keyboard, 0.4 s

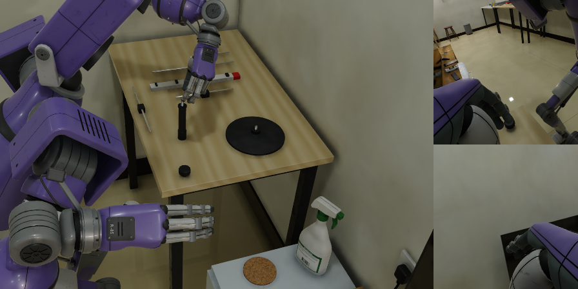R -34 631 573, 53 55 64, 84 -40 -36, 96, tips 15 -12 123, 21 106 124, 4 106 125, -13 107 122. L -41 814 1178, -37 93 -5, -15 0 99, 37, tips 15 -21 124, 24 -73 125, 6 -74 125, -10 -40 66. Base. Camera 997, 3 65 76, 100 -5 0

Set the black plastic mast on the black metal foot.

L> a4 r3 w8 i2 q14 l7
